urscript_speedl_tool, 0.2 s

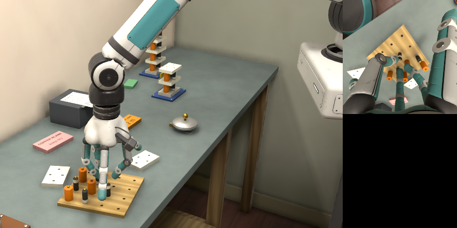R -121 595 925, 0 100 0, -96 0 28, 21, tips 0 -19 147, 111 -36 131, 11 15 147, -11 15 146, -113 -36 129. Camera 673, 2 43 90, 100 -5 0

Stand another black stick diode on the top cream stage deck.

speedl(in_tool([0.000, -0.005, 0.075, 0.00, 0.00, 0.00]), a=5)
rq_move(220)
set_thumb([0.000, 0.000, 0.000])
set_index([0.000, 0.000, 0.000])
set_middle([0.000, 0.000, 0.000])
set_ring([0.000, 0.000, 0.000])
set_little([0.000, 0.000, 0.000])
